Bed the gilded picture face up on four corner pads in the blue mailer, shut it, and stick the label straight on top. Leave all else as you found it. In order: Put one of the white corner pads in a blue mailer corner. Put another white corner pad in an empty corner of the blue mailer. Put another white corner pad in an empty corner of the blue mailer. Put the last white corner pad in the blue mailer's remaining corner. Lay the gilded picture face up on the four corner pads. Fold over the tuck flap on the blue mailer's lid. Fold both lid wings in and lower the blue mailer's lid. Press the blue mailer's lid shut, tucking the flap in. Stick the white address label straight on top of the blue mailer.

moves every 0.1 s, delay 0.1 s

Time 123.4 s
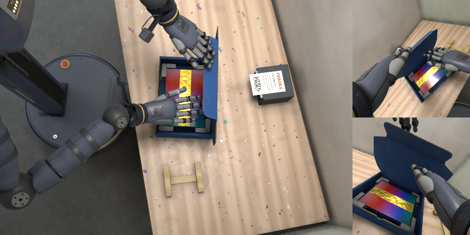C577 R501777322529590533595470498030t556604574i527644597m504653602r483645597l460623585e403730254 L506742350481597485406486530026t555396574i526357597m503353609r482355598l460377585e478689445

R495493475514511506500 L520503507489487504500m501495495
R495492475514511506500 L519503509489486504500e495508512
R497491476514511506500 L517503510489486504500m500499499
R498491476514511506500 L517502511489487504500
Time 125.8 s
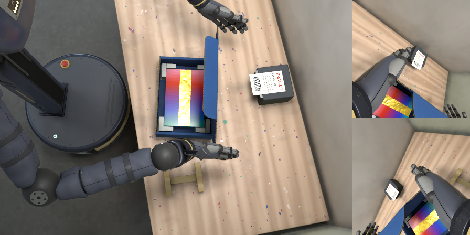C577 R536758299547536581555560442030t556604574i527644597m504653602r483645597l460623585e421726256 L544757367525536410432441457030t555396574i526357597m504347602r482355598l460377585e460722458

hold
hold
hold
R498499501
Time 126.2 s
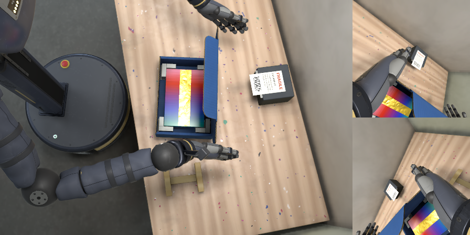C577 R537758299547536581555560442030t556604574i527644597m504653602r483645597l460623585e421726256 L544758367525536410432440457030t555396574i526357597m504347602r482355598l460377585e460722458

hold
hold
hold
R510497509501496500500 L499498495499496500500
